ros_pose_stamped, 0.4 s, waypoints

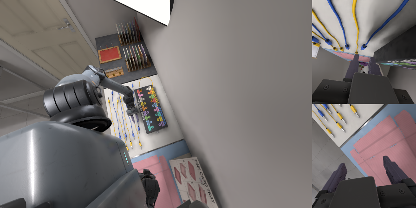R 39 -54 228, -22 17 -96, 78 -57 -28, 94. L 119 319 64, -9 -78 -61, 99 -10 -1, 27. Head 64 68. Camera 185 51 994, 16 34 -93, 90 -44 0
right_pose: {position: {x: 0.0391, y: -0.0544, z: 0.2277}, orientation: {x: -0.883, y: -0.449, z: 0.062, w: 0.127}}
right_gripper: {position: 0.0940}
left_pose: {position: {x: 0.1190, y: 0.3192, z: 0.0641}, orientation: {x: 0.666, y: 0.603, z: -0.328, w: 0.291}}
left_gripper: {position: 0.0267}
head: {pan: 1.117, tilt: 1.187}

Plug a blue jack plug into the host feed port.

right_pose: {position: {x: 0.0390, y: -0.0543, z: 0.2277}, orientation: {x: -0.882, y: -0.449, z: 0.062, w: 0.127}}
left_pose: {position: {x: 0.1103, y: 0.2678, z: 0.0208}, orientation: {x: 0.667, y: 0.601, z: -0.326, w: 0.295}}
left_gripper: {position: 0.0237}
